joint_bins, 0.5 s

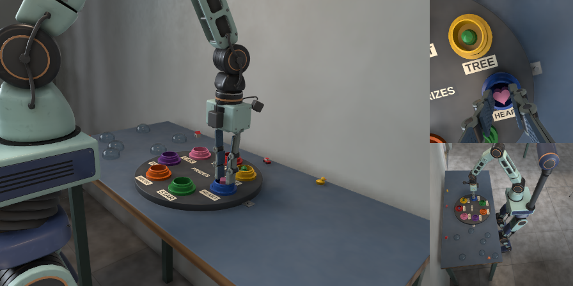R joints 20 31 -1 123 1 26 -20, 406 -138 64, 0 0 -100, -2 -100 0, 26. Torso joints 416. Base. Camera -154 -673 412, 66 68 -33, 73 -69 4

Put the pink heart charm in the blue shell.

128 128 128 128 128 128 128 77 128 128 128 128
